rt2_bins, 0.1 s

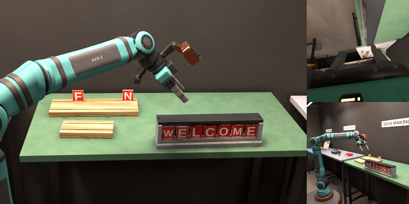R 271 -597 246, -16 -65 -74, 97 -23 0, 76. Base. Camera -909 -57 826, 85 -31 -43, -33 -94 3

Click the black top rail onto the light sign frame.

1 128 128 128 128 128 128 79 128 128 128
